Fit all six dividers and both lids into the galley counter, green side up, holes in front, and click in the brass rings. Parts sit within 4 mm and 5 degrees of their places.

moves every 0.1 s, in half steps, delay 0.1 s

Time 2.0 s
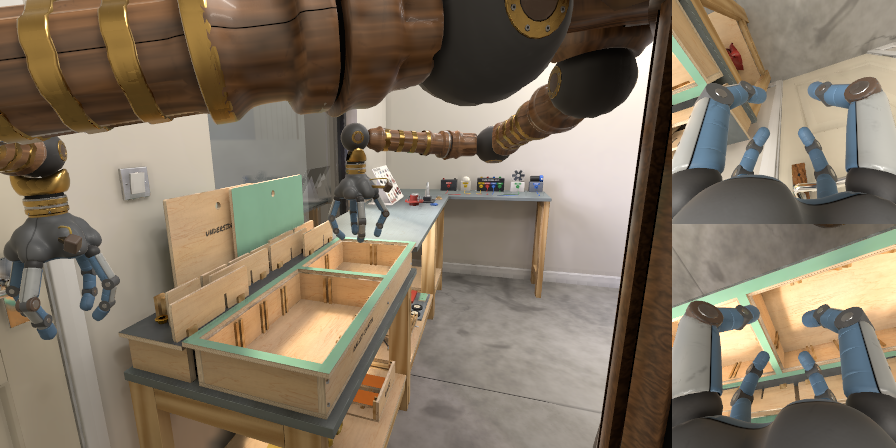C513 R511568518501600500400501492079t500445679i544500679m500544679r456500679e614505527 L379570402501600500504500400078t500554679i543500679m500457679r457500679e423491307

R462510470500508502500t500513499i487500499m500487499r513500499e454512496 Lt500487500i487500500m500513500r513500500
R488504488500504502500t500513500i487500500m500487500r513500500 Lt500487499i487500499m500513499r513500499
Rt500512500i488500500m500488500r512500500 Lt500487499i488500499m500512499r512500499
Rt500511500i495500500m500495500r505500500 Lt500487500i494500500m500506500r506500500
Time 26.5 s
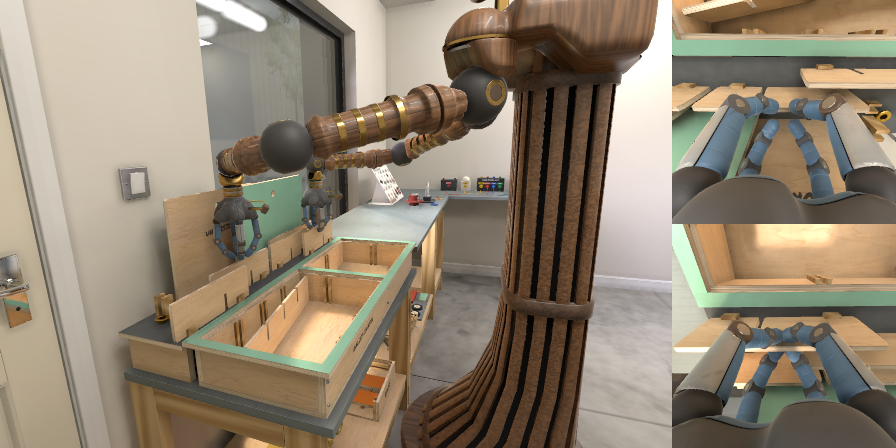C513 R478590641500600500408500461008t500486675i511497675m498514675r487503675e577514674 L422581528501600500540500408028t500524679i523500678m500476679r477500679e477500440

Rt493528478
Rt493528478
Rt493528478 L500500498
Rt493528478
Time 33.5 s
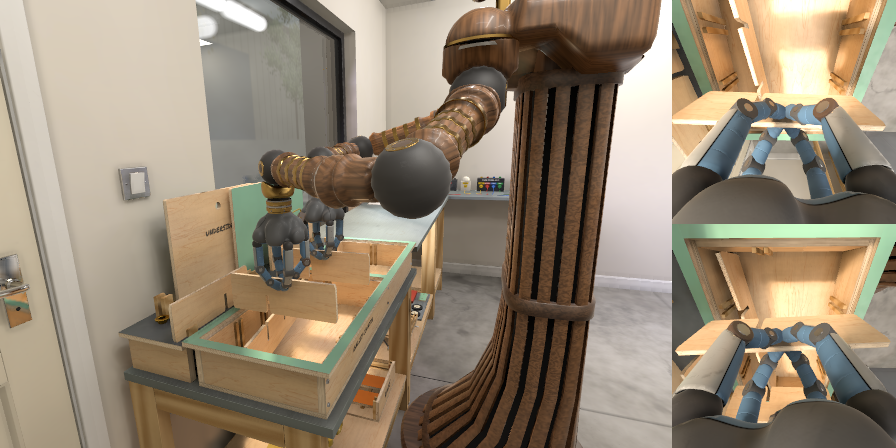C513 R489582519499600500539500408008t500486675i512496675m499514675r487503675e525506617 L466582463499600500592501540008t500514676i511503674m498487676r487497675e528511378

R502506502500502500500t493527478 L504506502t497471478
R504524502498506498500t493527478 L508524502500498502500t497471478
R504538502498508498500t493527479 L510536500500496502500t497471478
R504536502500506500500t493527479 L508534500t497471477e504514504
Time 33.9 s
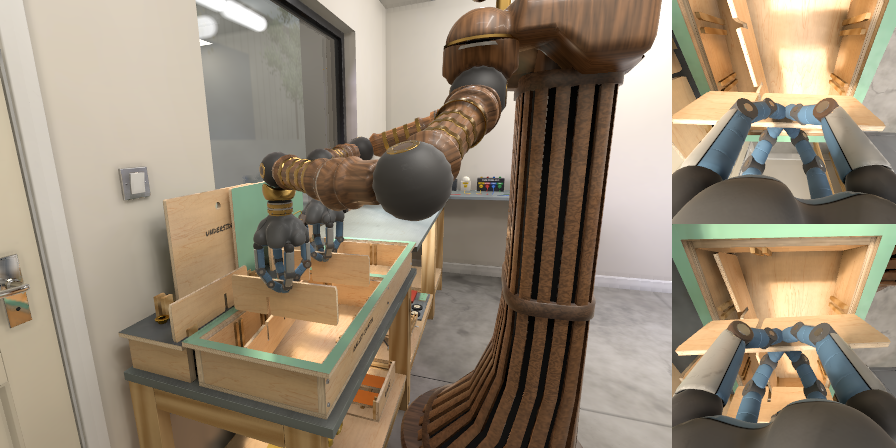C513 R489586519500600499537499407008t500486675i512496675m499514675r487503675e526510617 L467586463499600500591501541008t500514676i511503674m498487676r487497675e529515378

R502530500t493527479 L506530500t497471477m513538467
R502526500t493527479e500508492 L504526502t497471477
R504526502t493527479 L502524500t497471477
R504524502t493527479i464524468m519461463 L502524500t496471477
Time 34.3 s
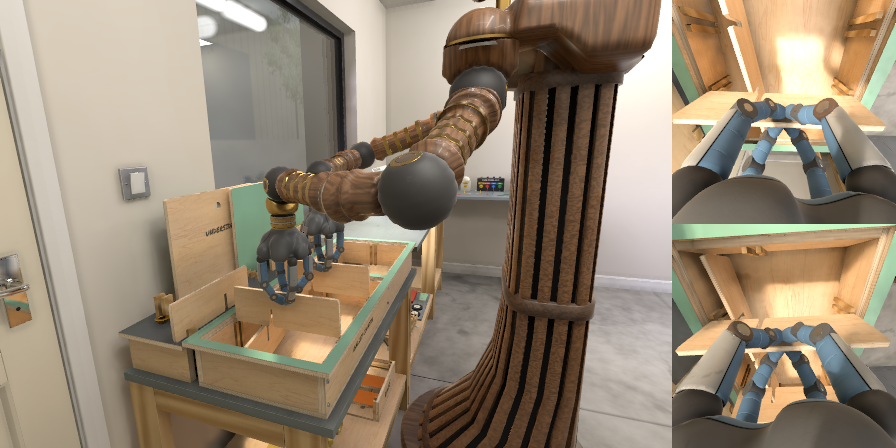C513 R489593519500600500535499406008t500486675i512496675m499514675r487503675e527512616 L467593463498600500591501541008t500514676i511503674m498487676r487497675e530517379

R502522502t493527479 L504520502t496471477
Rt493527479r536477468 L500516502t496471477m514538467
Rt493527479 Lt496471477
Rt493527479 Lt496471477
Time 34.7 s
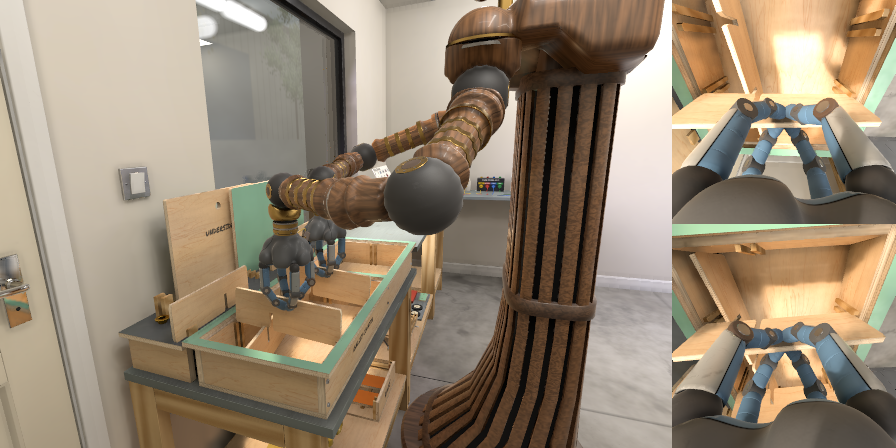C513 R490596519499600499535500406008t500486675i512497675m499514675r487503675e527514616 L468595462498600500591502542007t500514676i511504674m497487675r486498675e531518379

Rt493527480 Lt500473480i466496471m503537469r537502469
Rt493527480i464523468
Rt493527480
Rt493527480
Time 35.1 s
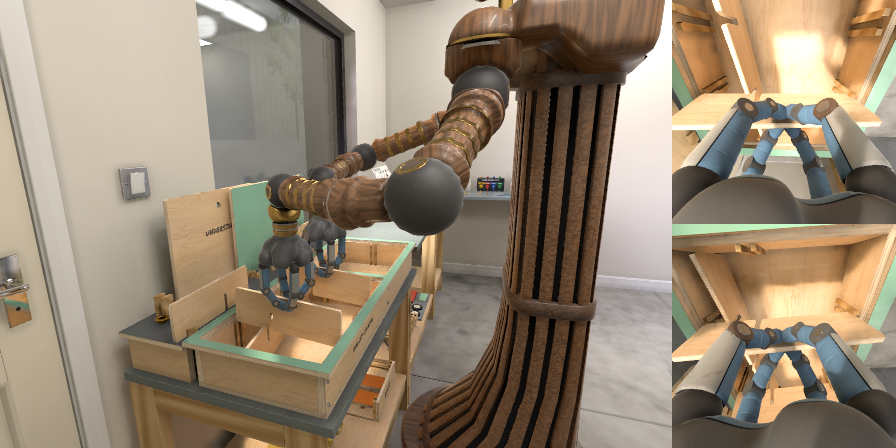C513 R490596519499600500535500406008t500486675i512497675m499514675r488504675e527514616 L468596462498600500591502542007t500514676i510505673m496488674r486497675e531518379

Rt493526480
R496496506t493526480 L498496504i468495474r538503469
R498482504t493526480 L498474502
R500468504t493527480 L502456502
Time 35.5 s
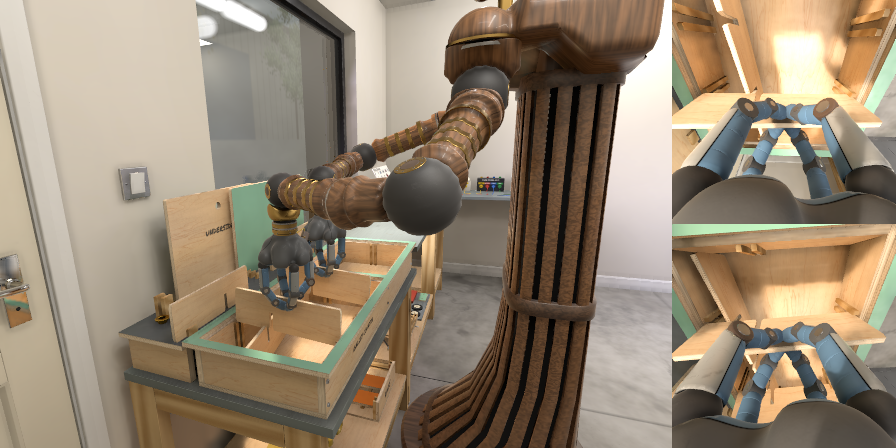C513 R489595519499600500535500406008t500486675i512497675m499514675r487503675e527514616 L468595462498600500591502542007t500514676i510505673m497487675r487497675e531518379

R502458502t493527480 L508444500
R506456500t493527479m519460463 L510450500i467494472r537504468e492474494
R508458498t493527479e492476500 L508472500
R506466498t493527479
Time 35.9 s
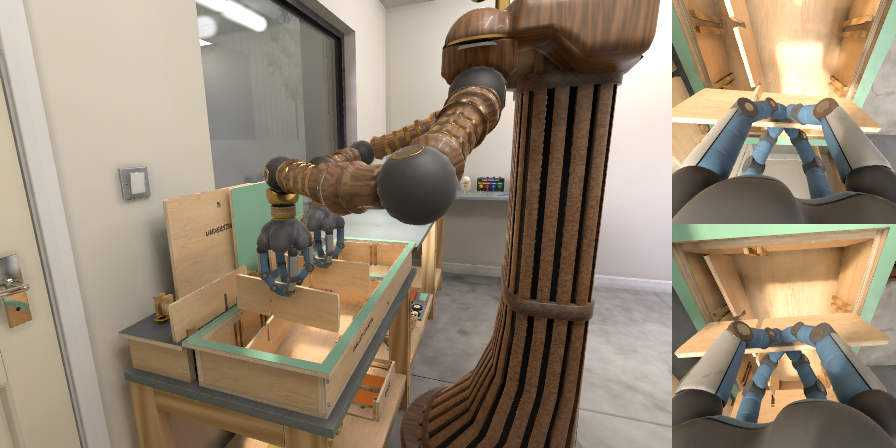C513 R489586519500600499535499406008t500486675i512496675m499514675r487503675e526509617 L468585463498600500591502542007t500514676i511505673m497487675r487496675e530513377

R504482500t493527479
Rt493527479
R502498502t493527479
Rt493527479 Li467493473r537506469
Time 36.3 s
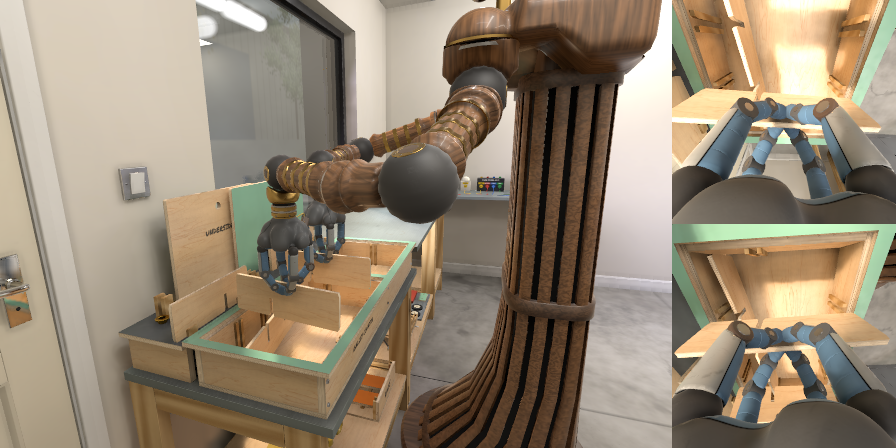C513 R489584519500600499535499406008t500486675i512496675m499514675r487503675e526508617 L468585462498600500591501542007t500514676i511505673m497487675r487496675e530513377

Rt493527479
Rt493527479
Rt493527479
Rt493527479
Rt493527479
R502500502t493527479 L502498502
R500512502498502498500t493527479 L498508502498496498500
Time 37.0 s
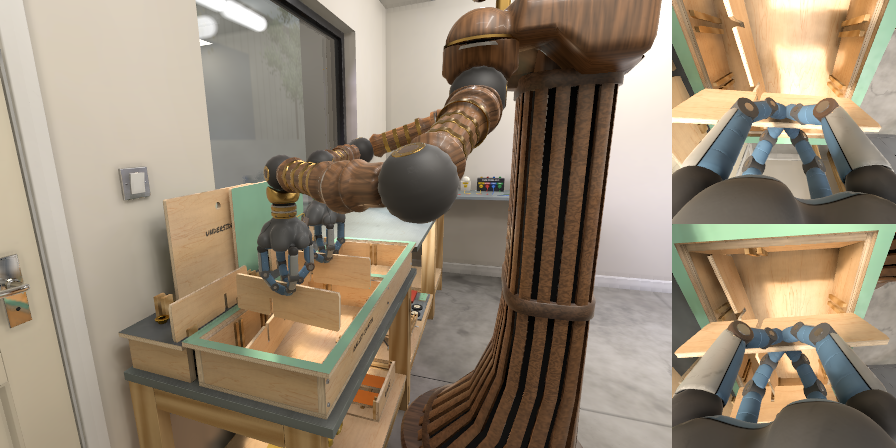C513 R489584519500600499535499406008t500486675i512496675m499514675r487503675e526508617 L468585462498600500591501542007t500514676i511505673m497487675r487496675e530513377

R496526504496504496500t493527479 L496520502496492496500
R496530504t493527479m519460462 L494526502498492494500
R500528504t493527479 L496524502498492496500t500473479i467492473r537507469
R504524500t493527479 L500524502
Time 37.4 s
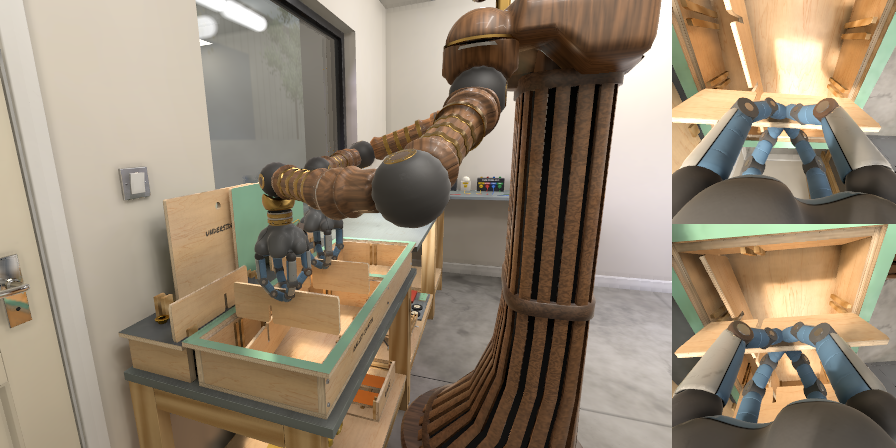C513 R488591519502600498533497406008t500486675i512496675m499514675r487503675e527512617 L467591462502600498588499547007t500514676i511505673m497487675r487496675e527516380

R504522500t493527479 L502524502
R504522500t493527479 L504522500500500500500
R502524502t493527479 L502526500
R500518502t493527479 L500522502
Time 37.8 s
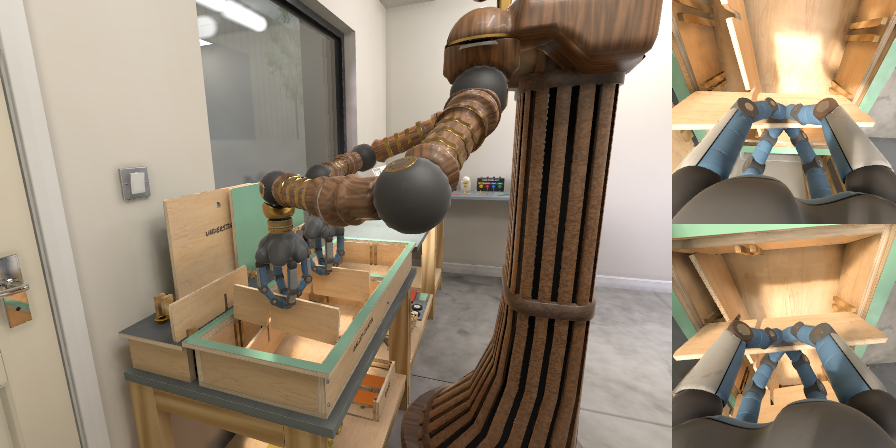C513 R489596519502600498534497406008t500486674i512496675m499514675r488504675e528515616 L467596463502600498588499547007t500514676i510505673m497488674r487497675e528519381

Rt493526479i464523467 Li468490473
Rt493526480
Rt493526480
Rt493526480
Rt493526480 Lr537508468
Rt493526480
Rt493526480m518459462
Rt493526480 L500496500
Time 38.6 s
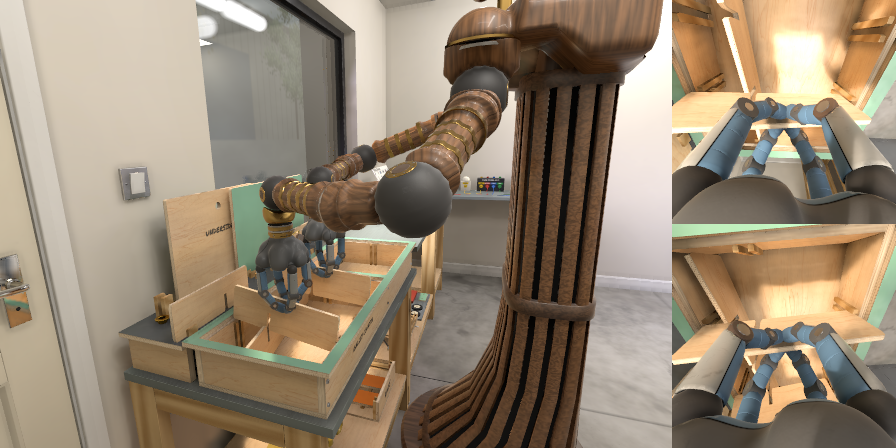C513 R489596519501600498533498406008t500487674i512496675m500514675r488504675e528515616 L467597463502600498588499547007t500514676i510505673m497488674r487497675e528520381

R496490504t493526480e496490500 L500482500e490486500
R498474504t493526480e494484502 L502464500i468489473r537509468e488478498
R500464502t493526480e494484502 L504452502e488476498
R506460500t493526480e494484500 L504450502e488478498
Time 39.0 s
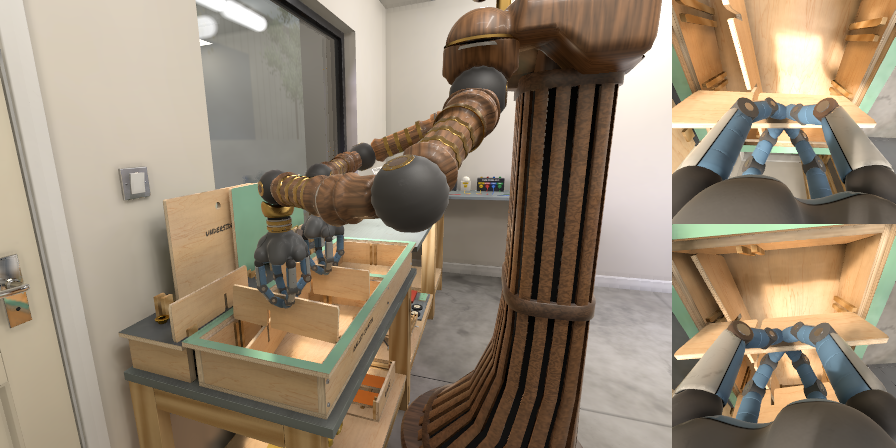C513 R488592519502600498533498406008t500486675i512496675m499514675r488503675e527512617 L466591463502600498588499547007t500514676i510505673m497488675r487497675e527516380

R508458500t493526480e494482500 L504450502e488478498
R506462498t493526480e494484498 L504454502e488480500
R504474500t493526480e496490498 L504470500
Rt493526480e498496498
